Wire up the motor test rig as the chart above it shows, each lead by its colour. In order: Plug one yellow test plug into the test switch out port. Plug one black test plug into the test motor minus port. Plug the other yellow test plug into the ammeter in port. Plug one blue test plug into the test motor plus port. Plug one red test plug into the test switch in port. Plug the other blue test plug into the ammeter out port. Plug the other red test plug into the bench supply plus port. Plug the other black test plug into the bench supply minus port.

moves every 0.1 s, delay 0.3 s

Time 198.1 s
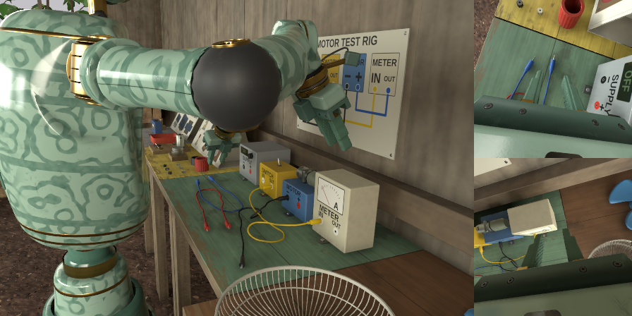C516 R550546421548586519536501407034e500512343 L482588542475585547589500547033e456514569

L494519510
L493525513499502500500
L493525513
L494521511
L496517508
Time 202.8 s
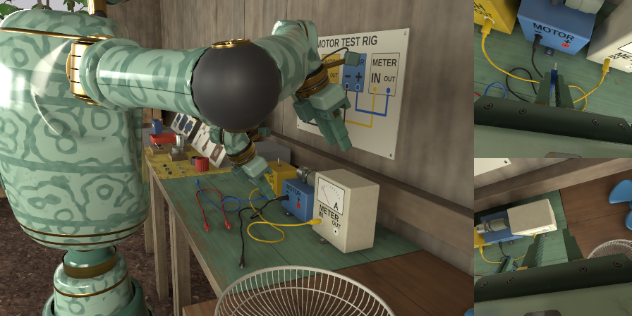C516 R550546421548586519536501407034e500512343 L523591466549584524543501410010e475539521

L503503503499501500500
hold
hold
hold
L500500500
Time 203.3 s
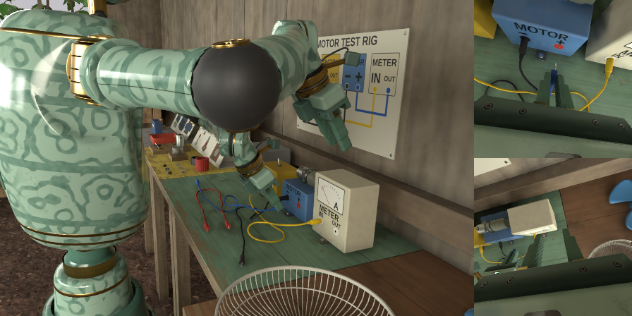C516 R550546421548586519536501407034e500512343 L528597466551584520536500407010e473542522

L505501502
L514501505500499501500
L518501507
L514500506500499500500
L509499504
L507499503
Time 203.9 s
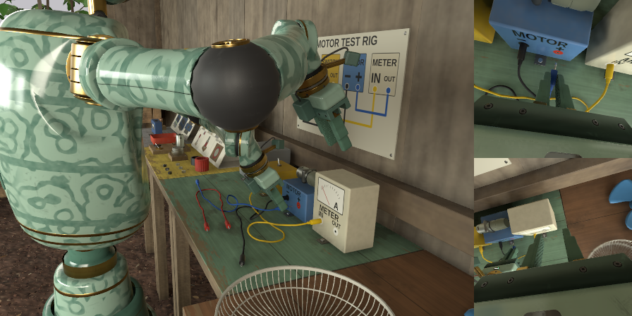C516 R550546421548586519536501407034e500512343 L533598468549585521538501407010e474541521

L506500502
L506499503
hold
L503500502
hold
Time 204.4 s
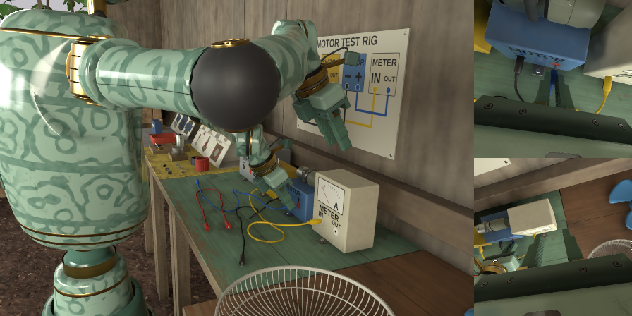C516 R550546421548586519536501407034e500512343 L536598469549585521538500408010e474541520

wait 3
L505500502
L508500504
L510500505
L511500505
hold
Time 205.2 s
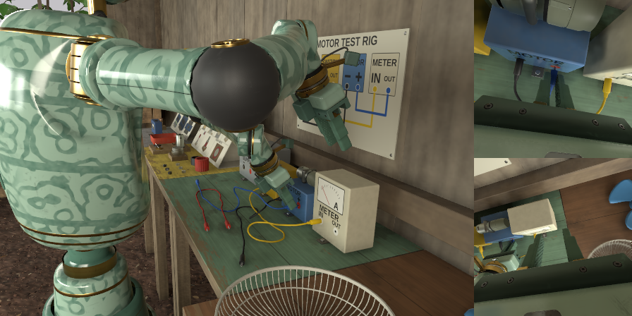C516 R550546421548586519536501407034e500512343 L537598470549585521538501408010e474540520

hold
L505500503
L502500502
L500500501
L499500500
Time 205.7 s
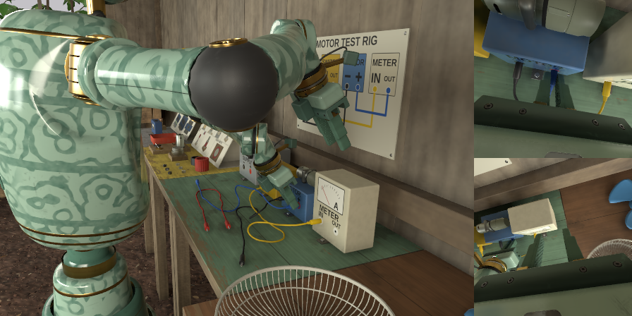C516 R550546421548586519536501407034e500512343 L538598470548585520538501408010e474540520

L499500500500500499500
hold
hold
hold
hold
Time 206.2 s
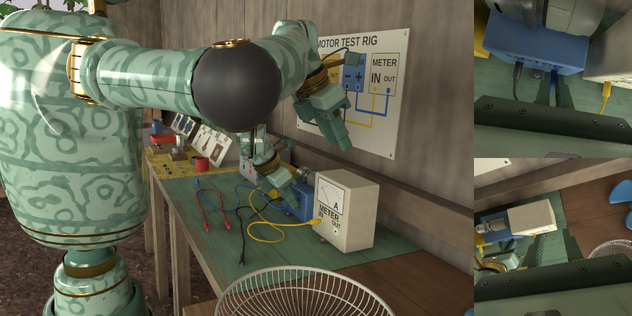C516 R550546421548586519536501407034e500512343 L538598470549584521538500408010e474540520

L498500500
hold
hold
L498500500500500501524
L499500501
hold
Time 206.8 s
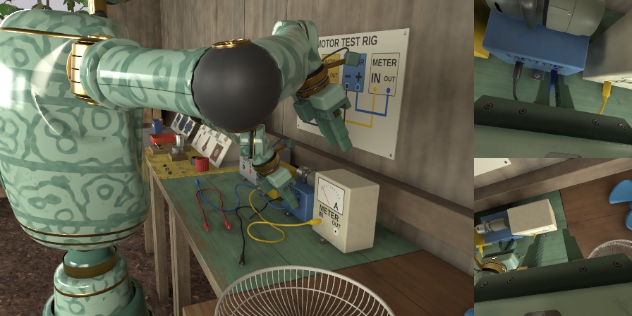C516 R551546421548586519536501407034e500512343 L538598470550584520538500407010e474541520

L499497500
L494488498500501500500
L489479496500502500500
L483473495500506500500
L479473495500510500500
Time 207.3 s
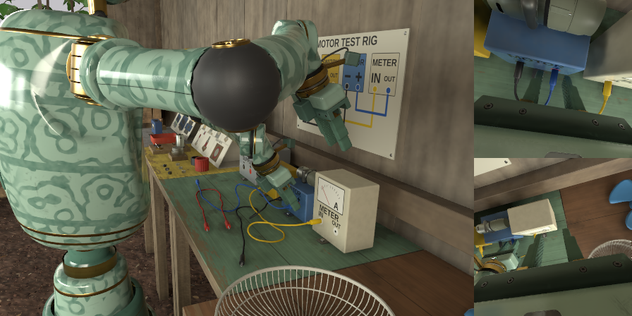C516 R550546421548586519536501407034e500512343 L537597470549585520538500407034e474540520

L479481496500514500500
L481489497500517500500
L482497498500519500500
L483500499500519500500
L484501500500518500500
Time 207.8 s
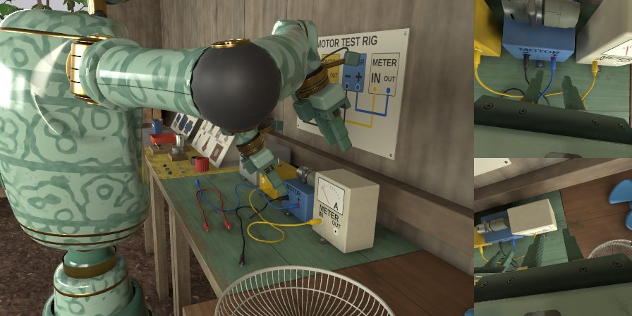C516 R550546421548586519536501407034e500512343 L527585467553584509518500402034e474536530

L484502500500518500500
L483502499500519500500
L483502499500519500500
L483502500500518501500
L484502500500518501500
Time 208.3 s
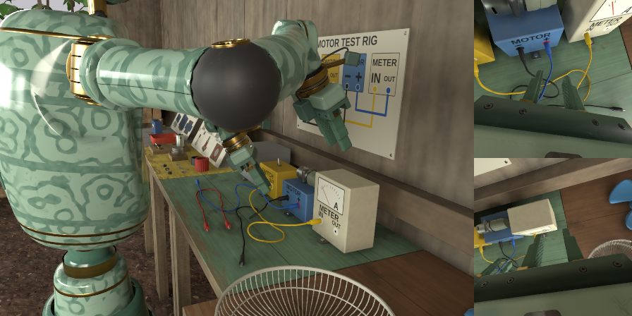C516 R550546421548586519536501407034e500512343 L520586467554584493488500401034e471537539

L484501500500519500500
L483501500499519500500
L482502500499518500500
L482502500499518500500
L483502500500518500500
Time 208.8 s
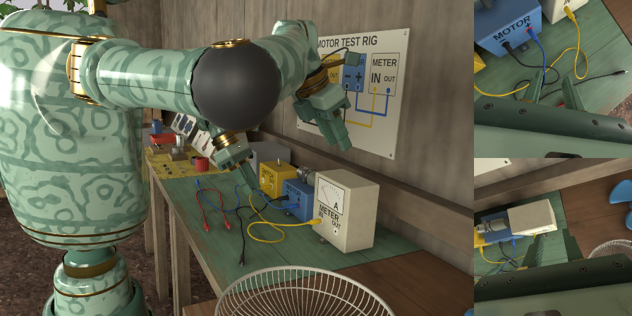C516 R550546421548586519536501407034e500512343 L511586467549584475455500411034e467537549

L482501500500519500500
L482501500500519500500
L482502501500519500500
L483502501500518500500e492499511
L482502501499518500500
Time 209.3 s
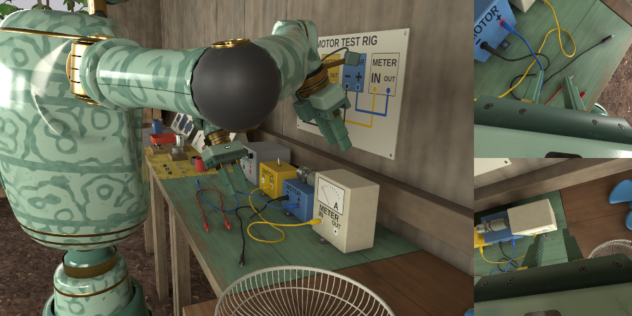C516 R550546421548586519536501407034e500512343 L501587467537583459425500433034e461535558

L482501501499519500500
L483501501500518500500
L489501501500511500500
hold
hold
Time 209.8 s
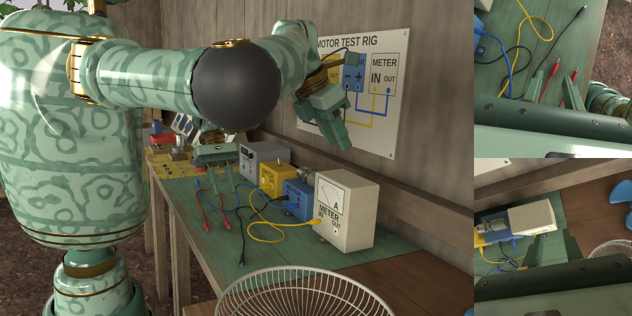C516 R550546422548586519536501407034e500512343 L493588467523583449409500459034e458534562

hold
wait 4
L504509494501501500500
L507518489
L508524486500502500500
L508525486
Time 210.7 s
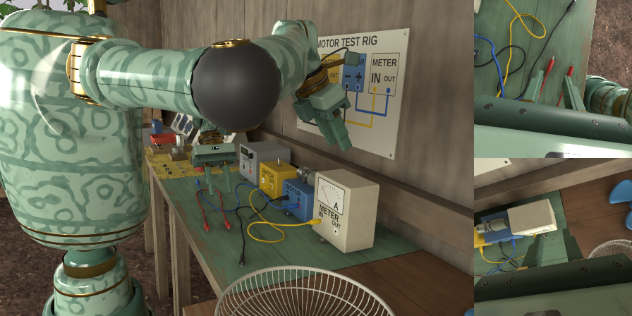C516 R550546421548586519536501407034e500512343 L491589467520583448406500465034e457534563

L506521488500501500500
L504516491
L503514494
L502513495
L501508497
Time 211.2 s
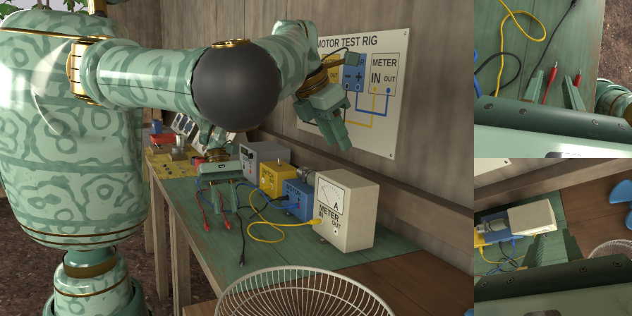C516 R550546422548586519536501407034e500512343 L495600461518583448406499467034e461541555

hold
hold
L500499500500500500466
hold
hold
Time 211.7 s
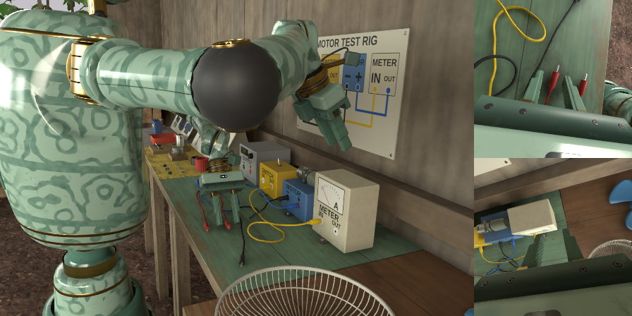C516 R550546421548586519536501407034e500512343 L496605458518583448406499467034e461544553

hold
hold
L499500500
hold
hold
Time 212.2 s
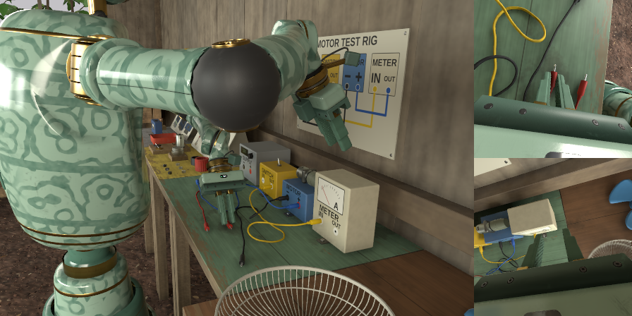C516 R550546421548586519536501407034e500512343 L496605458518583448406499467010e461544552

L500486500500498500500
L500472501500494499500
L501464505500490499500
L502465510500486500500
L504472516500483500500
L505483521500481500500
L506491525500480500500e489502513
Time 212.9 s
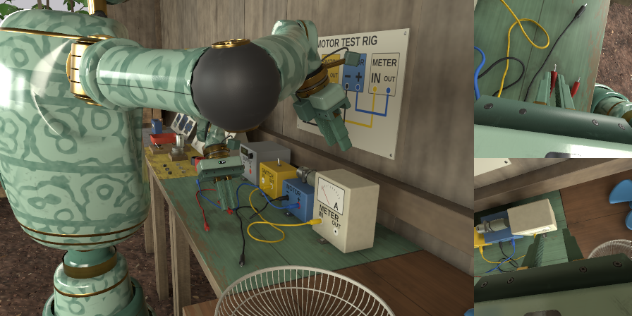C516 R550546421548586519536501407034e500512343 L497592461525583451411500454010e462537556

L505496526500480500500
L505499527500480500500
L505499527500480500500
L505500527500480500500
L505500528501480500500
